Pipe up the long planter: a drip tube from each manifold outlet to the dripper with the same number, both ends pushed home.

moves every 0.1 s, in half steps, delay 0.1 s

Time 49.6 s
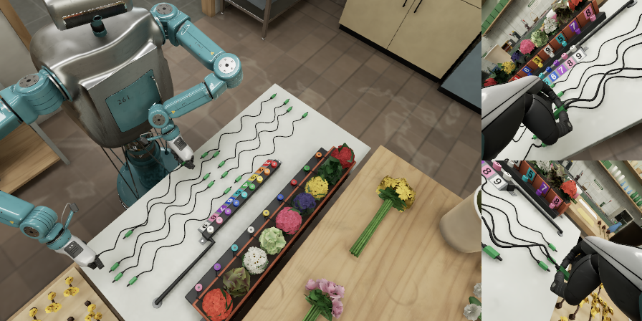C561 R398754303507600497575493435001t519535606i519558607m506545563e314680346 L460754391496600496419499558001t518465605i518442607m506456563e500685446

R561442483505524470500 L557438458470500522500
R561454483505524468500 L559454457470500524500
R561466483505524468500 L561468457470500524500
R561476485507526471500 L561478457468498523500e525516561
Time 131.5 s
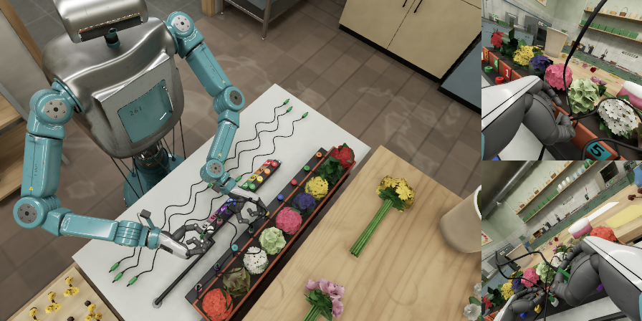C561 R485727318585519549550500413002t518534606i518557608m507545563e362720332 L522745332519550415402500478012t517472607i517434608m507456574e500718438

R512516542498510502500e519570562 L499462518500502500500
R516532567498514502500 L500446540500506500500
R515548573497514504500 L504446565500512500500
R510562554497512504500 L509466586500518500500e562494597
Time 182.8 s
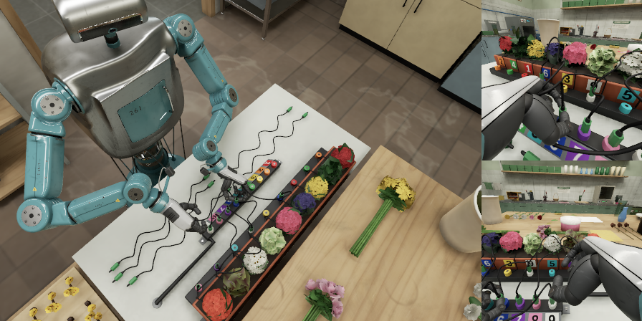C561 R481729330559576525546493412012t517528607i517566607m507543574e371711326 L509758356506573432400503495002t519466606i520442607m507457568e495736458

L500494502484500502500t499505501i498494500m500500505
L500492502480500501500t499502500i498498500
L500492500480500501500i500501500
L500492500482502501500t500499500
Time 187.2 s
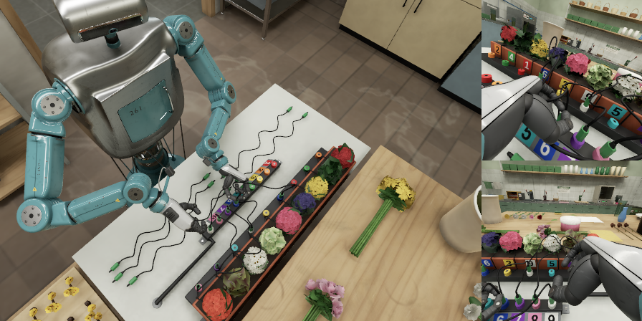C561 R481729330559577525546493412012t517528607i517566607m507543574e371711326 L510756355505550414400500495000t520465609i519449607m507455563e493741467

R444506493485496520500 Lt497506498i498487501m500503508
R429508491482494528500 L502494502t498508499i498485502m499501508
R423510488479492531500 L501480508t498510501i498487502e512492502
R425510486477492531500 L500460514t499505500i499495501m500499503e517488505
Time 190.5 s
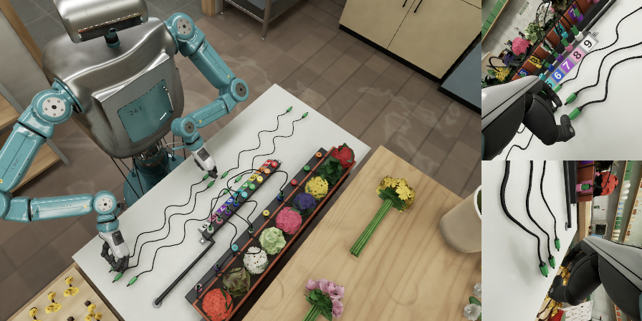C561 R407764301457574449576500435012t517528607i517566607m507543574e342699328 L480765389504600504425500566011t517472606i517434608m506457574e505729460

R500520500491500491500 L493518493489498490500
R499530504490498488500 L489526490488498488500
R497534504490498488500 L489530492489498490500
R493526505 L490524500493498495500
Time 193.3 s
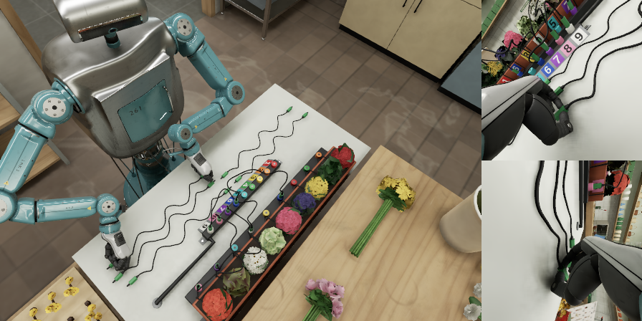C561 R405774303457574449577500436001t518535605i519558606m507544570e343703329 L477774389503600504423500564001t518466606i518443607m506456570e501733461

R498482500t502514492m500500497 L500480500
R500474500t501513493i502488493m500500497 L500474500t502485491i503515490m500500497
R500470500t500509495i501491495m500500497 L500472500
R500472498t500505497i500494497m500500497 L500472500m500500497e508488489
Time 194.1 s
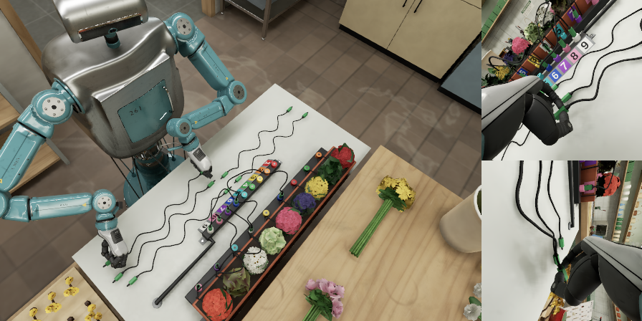C561 R405765303457574449577500436001t518534606i518558607m507544563e341699328 L477766389503600504423500564001t518465606i519443608m507456564e503730458

hold
hold
R500486500t501508496
R500474500t501510495i502491495
R500480500
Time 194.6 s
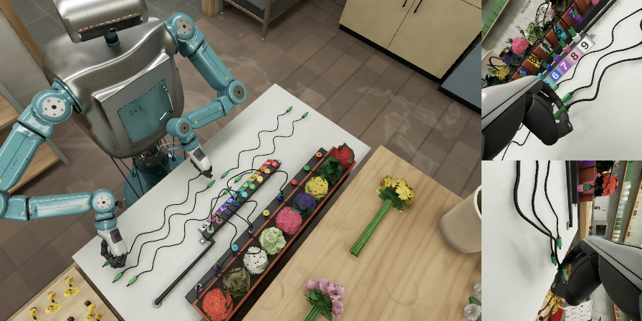C561 R405763303457574449577500436002t518535606i518558607m507545563e341698328 L477765389503600504423500564001t518465606i519443608m506456563e503730458

Rt501512494i502489495
hold
hold
hold
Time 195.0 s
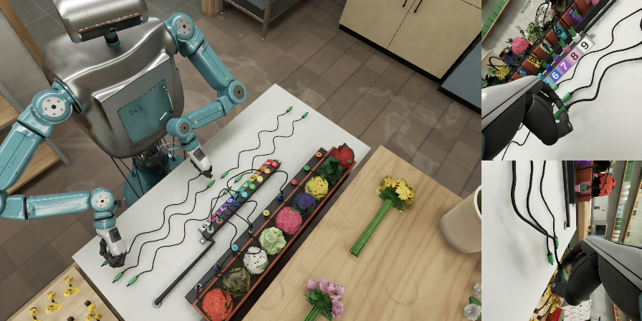C561 R405762303457574449577500436001t518535606i518557608m507545563e340697328 L477765389503600504423500564001t518465606i519443608m506456563e503730458

R512482502501504494500 L506480499497500504500
R524464502502506488500 L516458498493500507500
R540444504503510480500 L531434499486500510500
R552432506504514474500 L541418498482498513500
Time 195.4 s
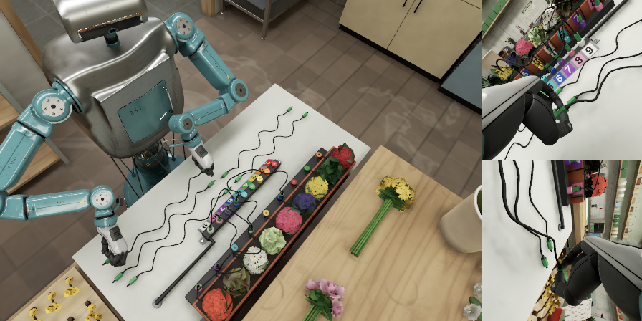C561 R408757303460577451574496433001t518535606i518557608m507545563e341697328 L479760388500600500423500564001t518465606i519443608m506456563e504729459

R562430506507516469500 L553416496477498519500e542470543
R564440506507516467500 L563426496472500522500e543470561
R566450506505518466500 L567442496470500524500e535478576
R566460506505518466500 L567458498470500524500e524484581
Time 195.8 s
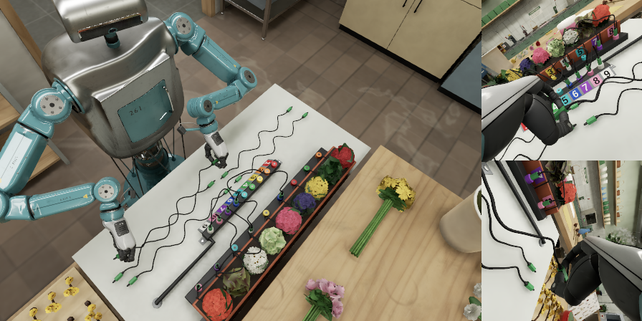C561 R422743305474587458564483425001t518535606i518557608m507545563e347697325 L490743387486597482423501564001t518465606i519443608m506455563e513723468

R566470506505518466500e550514490 L567470496468498523500
R564478506505518466500 L567478496468498525500
R566482506505516466500 L567486496470500526500
R566488506505516466500t501513493i502488493 L567490496470500524500
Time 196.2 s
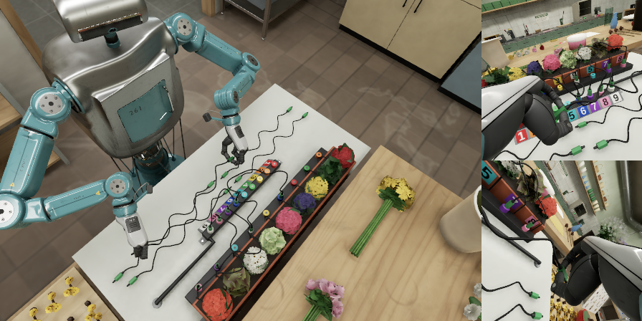C561 R436737306491593465547473416001t518535606i518557608m507545563e357701323 L504736385469587461423501563001t518465606i519443608m506455563e516720485

R566492506505518466500 L566492494468498523500
R564492506505518466500 L566494494468498523500
R564492508505516466500t502516491i503486491 L565494496468498523500
R564494508505516466500t502518489i504484490 L565494496468498523500
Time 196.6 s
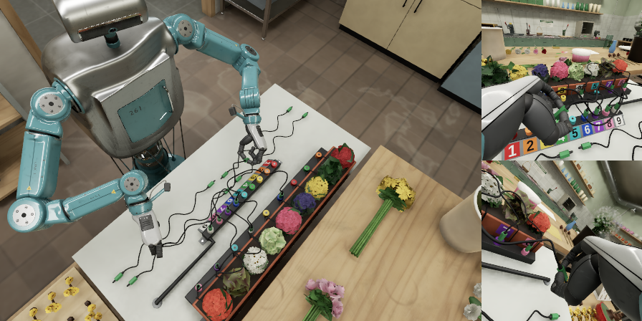C561 R451735308510594469528467410001t518535606i518557608m507545563e368707324 L517734383455569443422501563001t518465606i519443608m506455563e516719497

R564494508505518466500t502521487i504481488 L566494494468498523500
R566492506505518466500t503522486i505480486e553520512 L566494494468498523500
R566492506505516466500t503524484i505478484 L566494494470498524500
R564494508505516466500 L562494493470498522500
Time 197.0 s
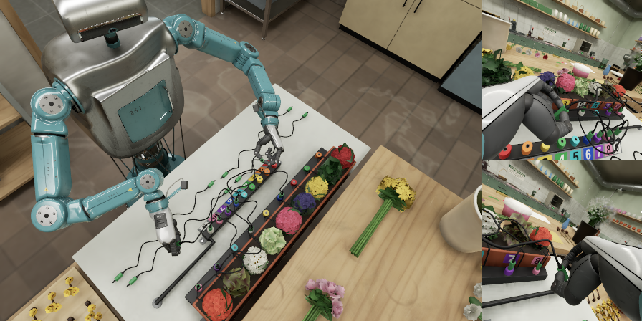C561 R466734309529591470508466406000t519536605i518557608m507545563e379712326 L531732382446546429421501561001t518465606i519443608m506455563e515719500

R564496508505518466500i505477483 L550496493475500518500
R566494508505518466500 L537498496481500515500
R566494508505516466500 L521498497489500508500
R565494510505516466500
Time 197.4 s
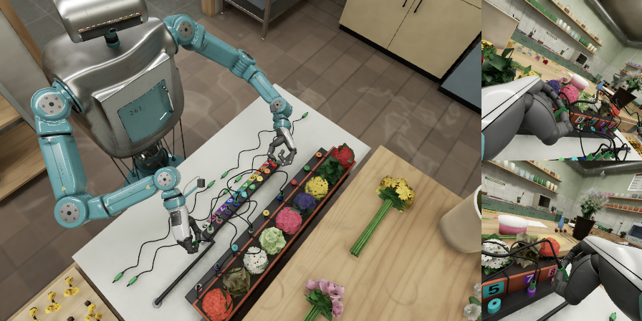C561 R481732311547583469488471405000t519536605i519558608m507545563e391717331 L541730380442526423421501561001t518465606i519443608m506455563e513724494

R565494510505518466500e554510529
R565494510505518466500
R566496508505518466500t502522485i505478484
R566500508505516466500t501518488i504481487m500501499
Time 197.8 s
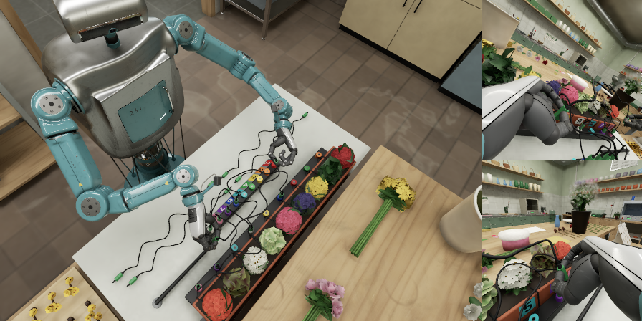C561 R495730312561571465469480407000t519536605i519558608m507545563e403720338 L541730380441526423421501561001t518465606i519443608m506455563e512725493

R561516509505516468500t501520487i504480486
R555534509505514470500t502522485i505478484
R536552506503510480500t502523484i505477483
R516562502m500500501e507514521
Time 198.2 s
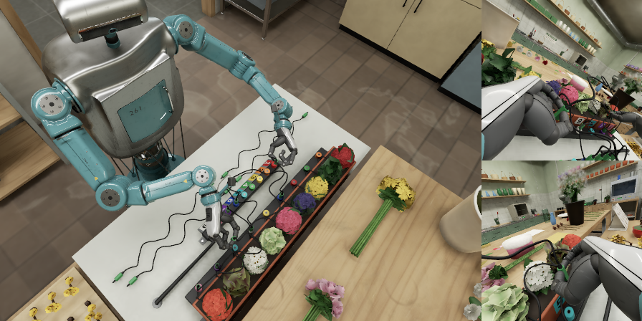C561 R508735314571557460456492411000t519536605i519558608m507546562e414722347 L541730380441526423421502561001t518465606i519443608m506455563e512725494

R504568501500500498500t502522485i505478484e498514514
R500566500t502518489i504481487m500500499e496516514
R500560500t501514492i503484490m500501498e498514514
R500550500500500500500t500510494i502488493m500500498
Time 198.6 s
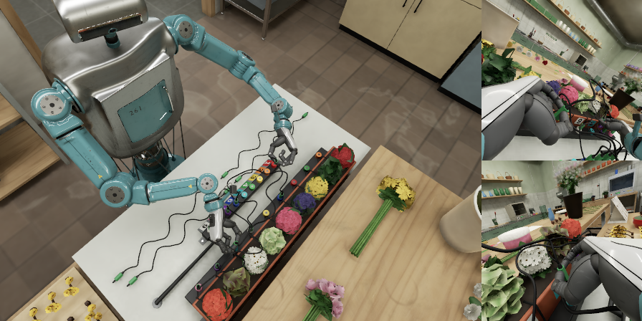C561 R509749314572556459455493411000t519536605i518558608m507546562e415725352 L541730380441526423421502561001t518465606i519443608m506455563e512725493

R500528500m500499500 Lt502486493i503516489
Rm500499501
hold
hold
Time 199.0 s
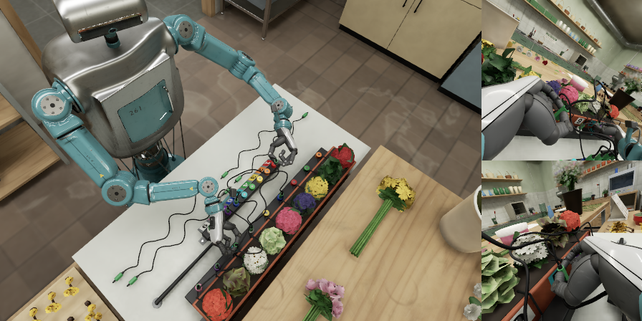C561 R510754314572556459455493411001t518535605i518557608m507545561e415727353 L541730380441526423421502561001t518465606i519443608m506455563e512725493

hold
hold
R498500500
R489500506
R480500513
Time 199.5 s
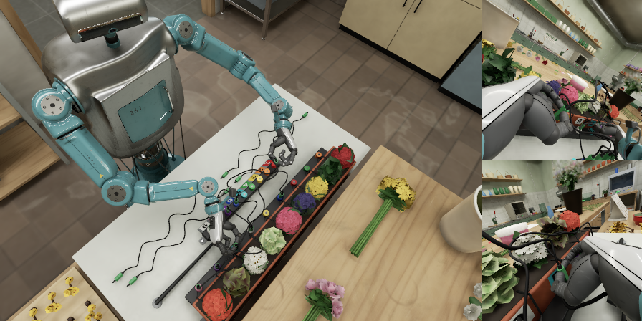C561 R509754314572556459455493411001t518535605i518557608m507545562e414727353 L541730380441526423421502561001t518465606i519443608m506455563e512725493

R476500514
R478500513
R485500508
hold
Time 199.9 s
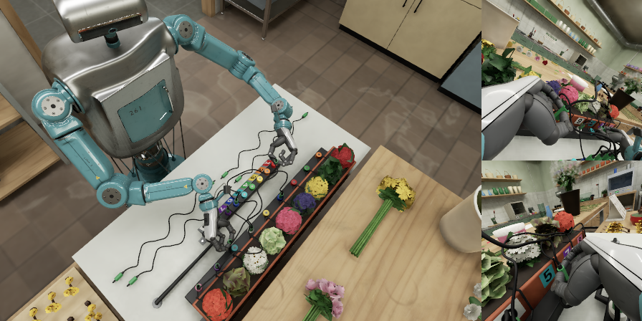C561 R504754317572556459455493411001t518535605i518557608m507545562e410730353 L541730380441526423421502561001t518465606i519443608m506455563e512725493

hold
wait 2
R500500500503502507500
R502500500508504513500
R504500499511504518500
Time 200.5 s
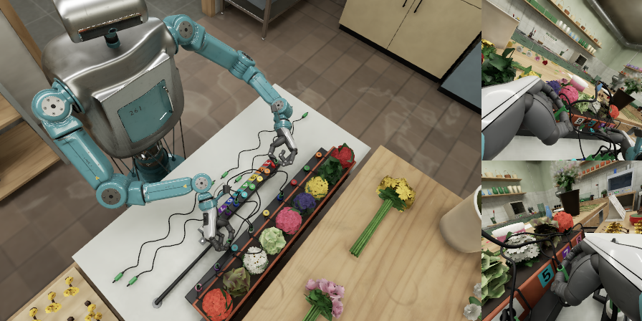C561 R504754317571558459455493411001t518535605i518557608m507545562e410730353 L541730380441526423421502561001t518465606i519443608m506455563e512725493

R507502497511504518500
R513502492508504513500
R522502487505502507500
R527504484
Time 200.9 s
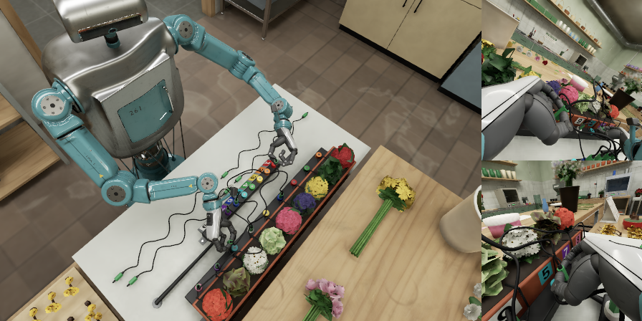C561 R505755316562568462453494412001t518535605i518557608m507545562e415726354 L541730380441526423421502561001t518465606i519443608m506455563e512725493

R527504484
R516502490
R505498497
hold
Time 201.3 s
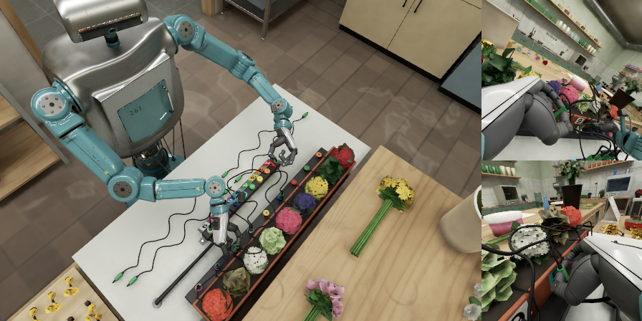C561 R510755314561570463452495412001t518535605i518557608m507545562e420723356 L541730380441526423421502561001t518465606i519443608m506455563e512725493

hold
hold
hold
hold
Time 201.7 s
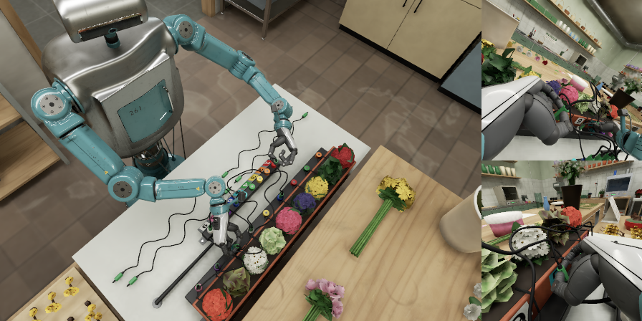C561 R510755314561569463453495412001t518535605i518557608m507545562e420723356 L541730380441526423421502561001t518465606i519443608m506455563e512725493

R504506501498498502500
R506512499t501510496i502489495m500500501e506494499
R506514501i502490495
R502514500
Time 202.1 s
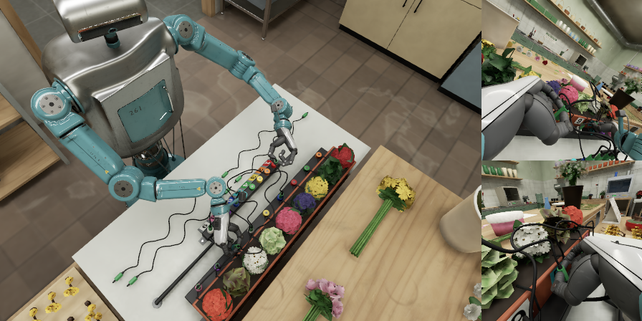C561 R511756314561569462453493412001t518535606i518557608m507545562e421723356 L541730380441526423421502561001t518465606i519443608m506455563e512725493

R498514502501500504500t501512494i502488493 L500500500
R493514503503502507500t501514493i502487492
R489514504505502509500t502515492i503486491
R487518506504502511500t501516491i502484490
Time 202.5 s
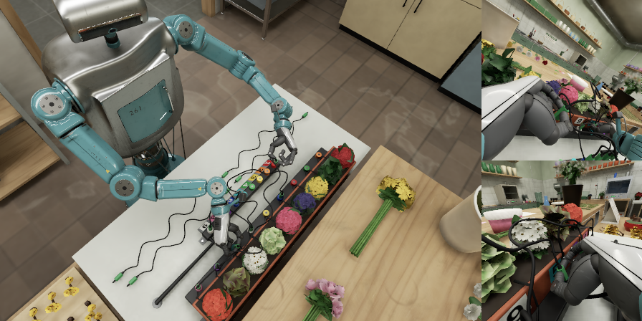C561 R510758314559571462453493412001t519535606i521557608m507545563e422723356 L541730381441526423421502561001t518465606i519443608m506455563e512725494

R487520504502504510500t501517490i501483489
R489522506503502507500
Ri503483490
hold
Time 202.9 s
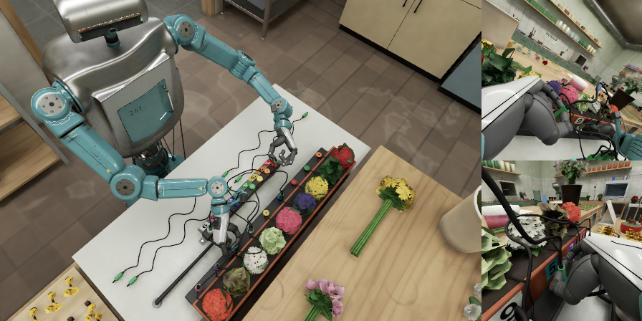C561 R509759315556574462452492413001t521535606i519558608m507545563e422722357 L541730381441526423421502561001t518465606i519443608m506455563e512725494

hold
hold
hold
hold
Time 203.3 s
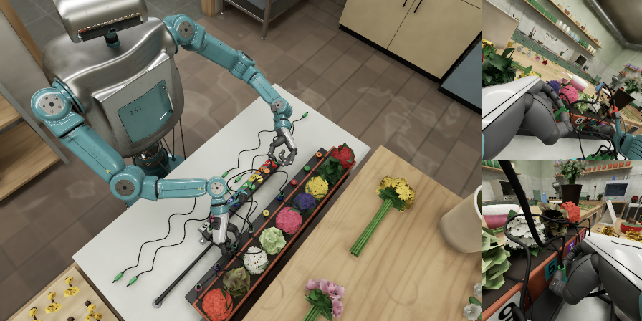C561 R508760315556574462452492413001t521535606i518558608m507545563e422723357 L541730381441526423421502561001t518465606i519443608m506455563e512725494

hold
hold
R498512502502500502500t499516491
R500506500500500502500t498514493i503486492m500500501
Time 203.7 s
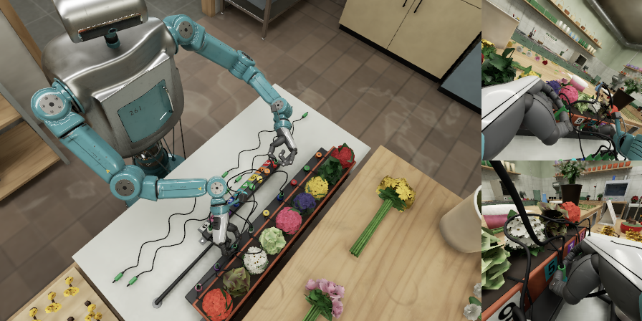C561 R508760315556574462452492413001t521535606i518558608m507545563e422723357 L541730381441526423421502561001t518465606i519443608m506455563e512725494

R502506500t497505497i501495496m500499505
R500504502500500498500t497497501i500504499m500498510
R498500502497500491500t496494502i499506500m500499509
R496496501497500483500i499506500m500500506
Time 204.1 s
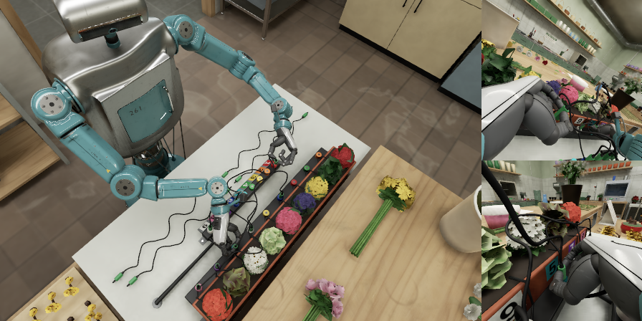C561 R509759315556573462452492413002t520534606i518560607m507543570e422723357 L541730381441526423421502561001t518465606i519443608m506455563e512725494

R496492499495500479500t497495500
R498488500493500479500t499499499i500501500m500500502
R500488502493498479500t500500499
R500488502495498479500t501501500
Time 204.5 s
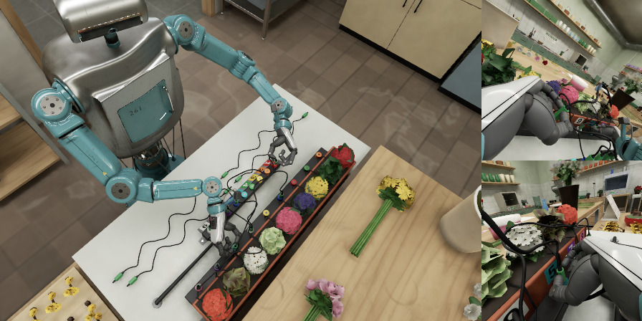C561 R509757315566563459451495413010t517529606i518564608m507543574e418726356 L541730381441526423421502561001t518465606i519443608m506455563e512725494

R498490500495500479500
R498490500495500479500 L500500500
hold
R500500500499500496500
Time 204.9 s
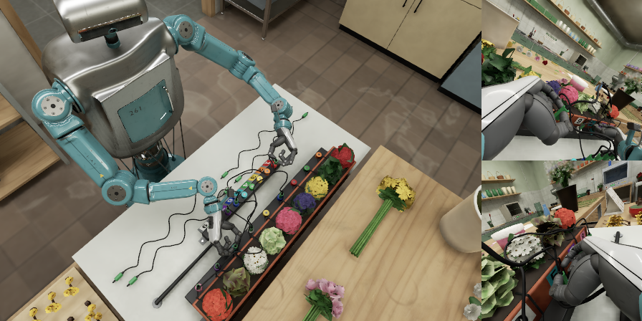C561 R509754315575551458451499413009t517530607i518564608m507543574e414729355 L541730381441526423421502561001t518465606i519443608m506455563e512725494

R500500500
hold
Rt500502500i500497500
R500500498t500504500i500495500
R501498496500500498500t500504500
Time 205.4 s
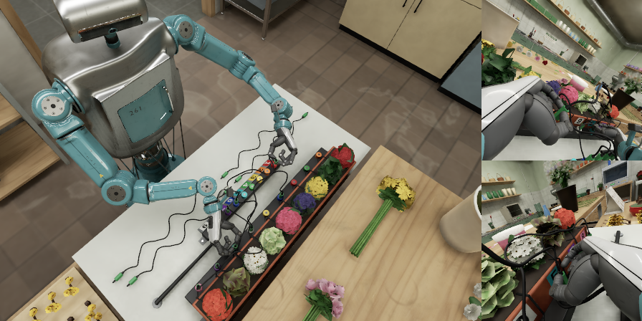C561 R509754315575550458451499413008t518530607i518564608m507543574e413729355 L541730381441526423421502561001t518465606i519443608m506455563e512725494

R501498496t500503500i501495500
Rt500502500i501495500 Lt503486493i504516488
Rt500502500i501495500
R500502500t500502500i500495500
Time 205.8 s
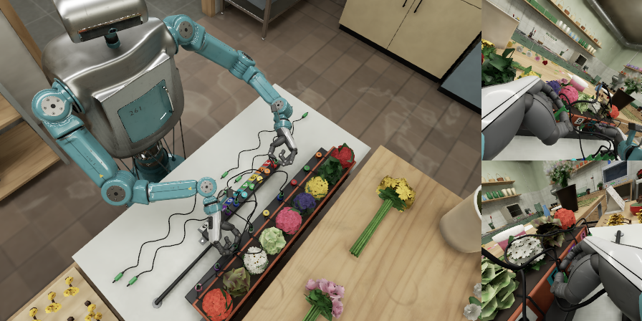C561 R509754314576550458451500413001t518534607i519558608m507543574e413729355 L541730381441526423421502561001t518466606i518443608m506455563e512725494

R500506502t500503500i500495500
R497512504t500503500i500499500
R497520504t501508495i502491494m500500498
R497526504t502517488i504483487m500500497e500500502
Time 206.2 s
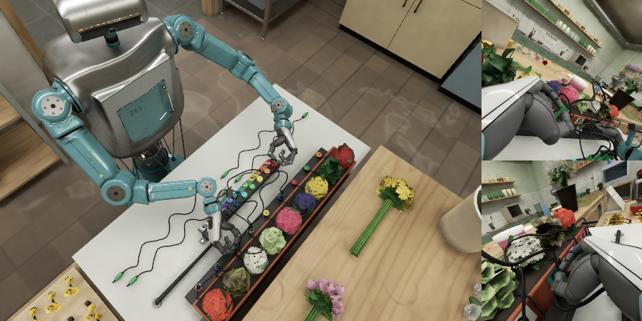C561 R509755314576549458451500413000t518536608i519554609m507543574e413729355 L541730381441526423421502561001t520466606i519444607m506455563e512725494

R496532501t503525480i506475479
R496538501i505476481m500500497
R498540502t502525482m500500497
R497534504i505477482m500500497
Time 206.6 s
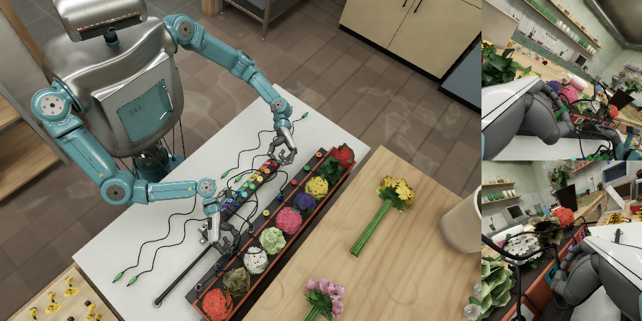C561 R508756314576548457451499413000t520538605i519553607m507543571e413729355 L541730381441526423421502561001t520466606i519444607m506455563e512725494

R493534503t502523484m500500497
hold
Rm500500497
hold
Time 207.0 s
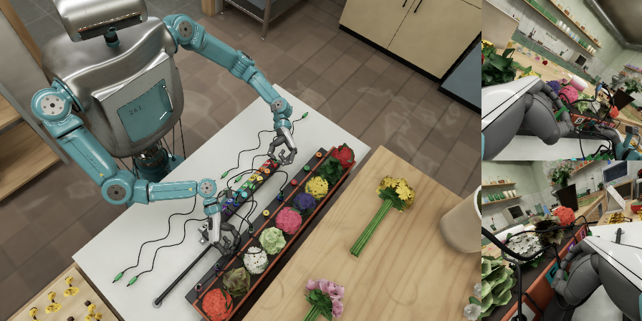C561 R509756314577548457452499413000t520538605i520553607m507544568e413729355 L541730381441526423421502561001t520466606i519444607m506455563e512725494

Rm500500497
hold
R493532505 Lt500485492i504515489
R495520503m500501498
R498508502
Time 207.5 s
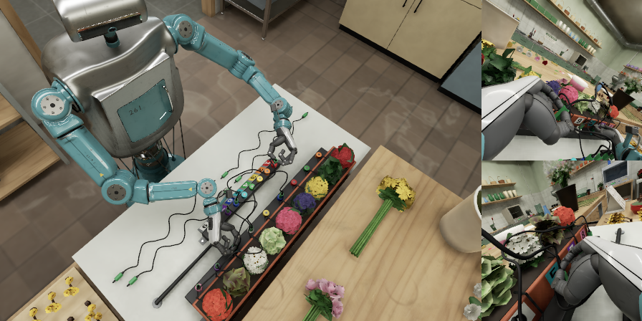C561 R509756314576548457452499413000t520538605i520553607m507544564e413729355 L541730381441526423421502561001t520466606i519444607m506456563e512725494

R500498502
R500492500
R500492500
R500492500
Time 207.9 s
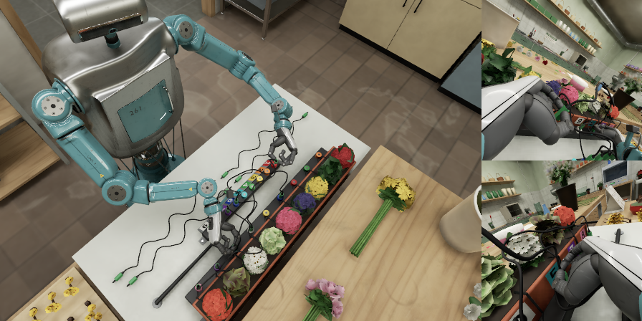C561 R509756314576550458451500413000t519539605i519553608m507545563e414729355 L541730380441526423421501561001t519466606i519443607m506455563e512725494

Rt503523484i506477481
hold
hold
Rt503524483i506476480
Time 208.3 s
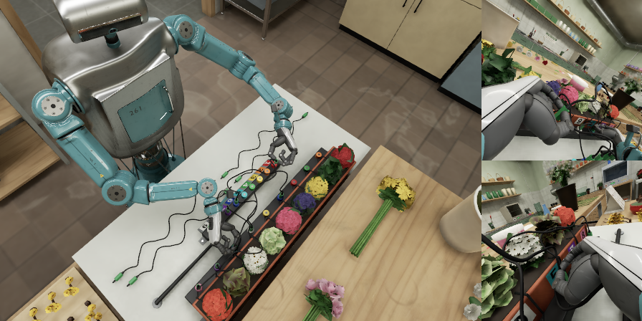C561 R509756314576550458451500413000t518538605i519552608m507545563e414729355 L541730380441526423421502561001t519466606i519443607m506455563e512725494

hold
Ri506477480
R500496502t502515490i504487488m500500502
Rt500500498i500502497m500499507
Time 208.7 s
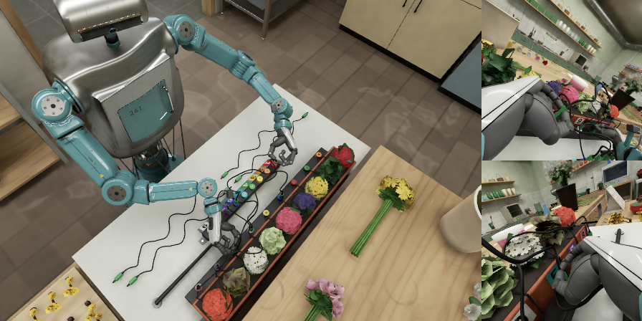C561 R509756314576550458451500413000t518538606i519552609m507545563e414729355 L541730380441526423421502561001t519466606i519443607m506455563e512725494

Rt500492502i499512499m499499510
R496492501t500490502i499513499
R489480504t500490503i499512501m500500505
R485460506t499496500i499504501
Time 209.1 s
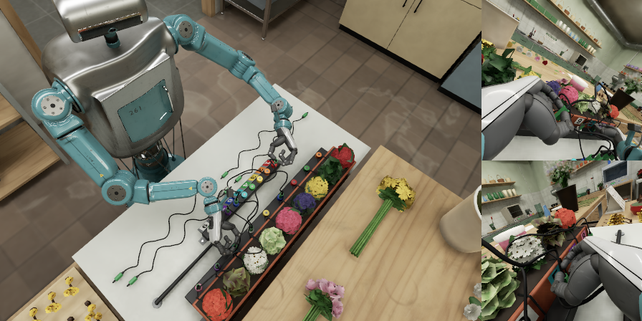C561 R509754314576549458451500413005t518533607i518561607m506543572e414728355 L541730381441526423421502561001t519466606i519443607m506455563e512725494

R480430511t500500499m500500502e486492474
R474416522501500504500i500498500e488488472
R465424541506498513500e493490481
R460442561513496522500e501492494
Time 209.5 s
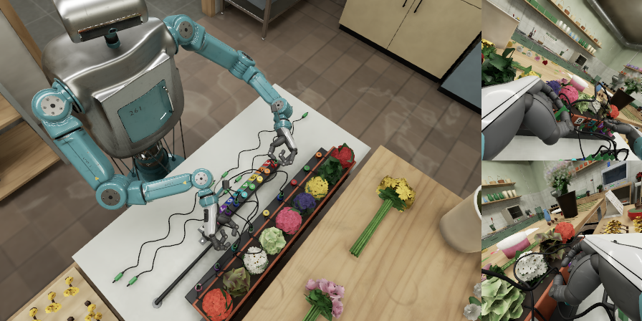C561 R505741317575550458451500413010t518529607i517566608m506543574e411727350 L541730381441526423421501561001t519466606i519443607m506455563e512725494

R460464577515496531500e514494504
R472484577517496533500e526492514
R502498555515496531500
R538504530512496524500 Lt499485492
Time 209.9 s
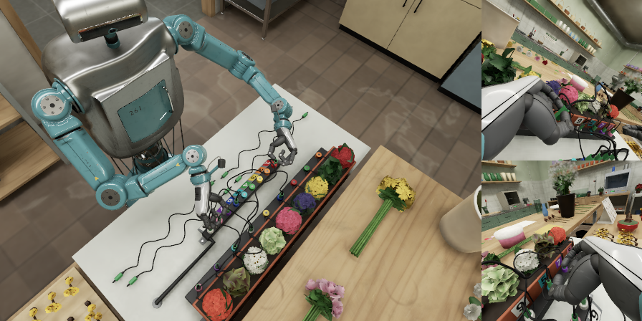C561 R497733332565568466454500411010t518529606i518565608m506543574e413726350 L541730381441526423421501561001t519466606i519443607m506455563e512725494

R572514505
R576522504503498505500e555462525
R536526540e530478515
R488522575e506506513
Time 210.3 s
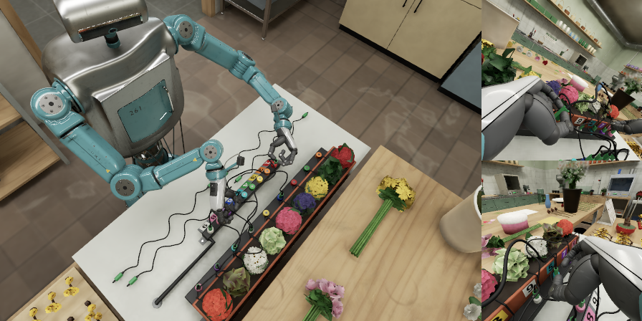C561 R508736336557577472456500410010t518529606i518565608m506543574e424719356 L541730381441526423421502561001t519466606i519443607m506455563e512725494

R463518583
R458514578e481554546
R452510578e466588600
R439510582e455598635
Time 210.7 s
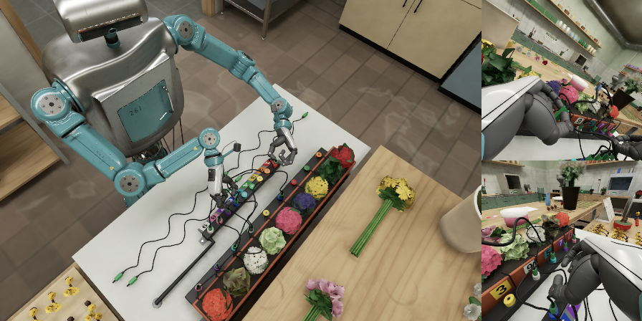C561 R503739352558577472456500410010t518529606i518565608m506543574e423724362 L541730380441526423421502561001t519466606i519443607m506455563e512725494

R445518570e457570609
R475530547498502500500e476530551
R511538520e499500504
R537542494e518482478
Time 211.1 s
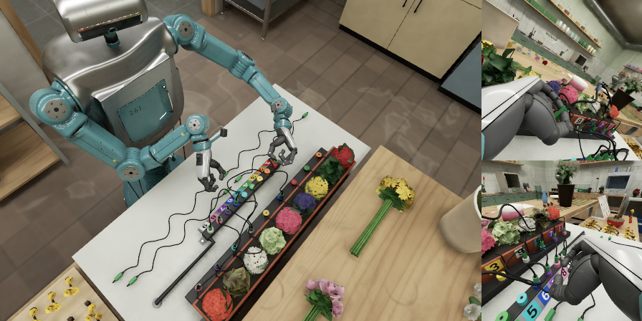C561 R494743366558576472456500410010t518529606i518565608m506543574e416739382 L541730381441526423421502561001t519466606i519443607m506455563e512725494

R544540480e523476471
R540542478e520480475
R529542482e513484480
R518544489e509490483
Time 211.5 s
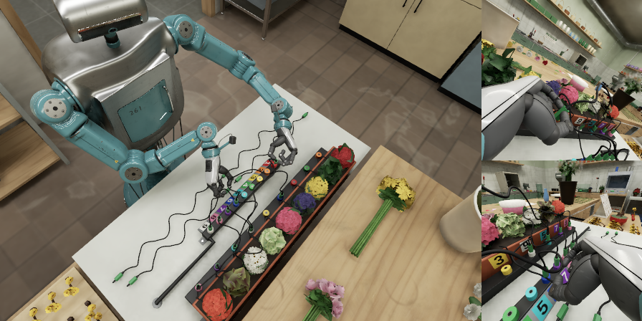C561 R502752364558576471456500410010t518529606i518565608m506543574e420735377 L541730381441526423421502561001t519466606i519443607m506455563e512725494

R511542494e504492486
R509542495e504492486
R507530497e504492490
R502514498e503496494
